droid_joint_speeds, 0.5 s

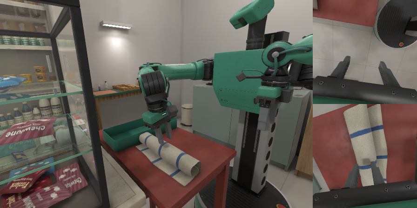R joints 91 17 -91 79 -79 94 -29, 608 -26 84, -21 0 -98, 98 4 -21, 29. L joints 117 54 -105 140 105 -82 -4, 368 198 151, 1 -1 -100, -100 -5 -1, 70. Torso joints 524. Camera 909 358 347, -55 -79 -26, -81 58 -3

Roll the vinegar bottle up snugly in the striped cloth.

[-0.04, 0.07, -0.06, 0.21, -0.03, -0.10, 0.13, 0.74, -0.01, 0.00, -0.01, -0.01, -0.01, 0.00, -0.01, 0.36, 0.002]
